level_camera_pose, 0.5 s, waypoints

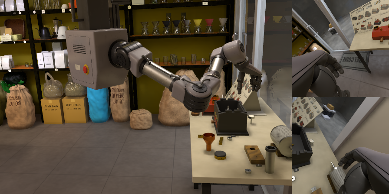R 455 356 1298, -1 100 0, 90 1 45, 78, tips 15 0 124, 25 92 126, 5 93 125, -11 40 66, -27 37 59. L -109 316 2003, 0 100 -1, -78 -1 -62, 40, tips 15 -19 124, 23 -74 125, 5 -75 126, -13 -75 122, -34 -75 109. Base. Camera 662, -1 27 96, 100 5 0
R614589575499600500590501545078t500500500i500500500m500500500r500500500l500500500 L473579751500600499422499438040t500500500i500500500m500500500r500500500l500500500 B500500500

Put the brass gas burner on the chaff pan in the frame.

R627613554500600500599500510071t500504500i500499500m500497500r500500501 Lt500501500m500499500
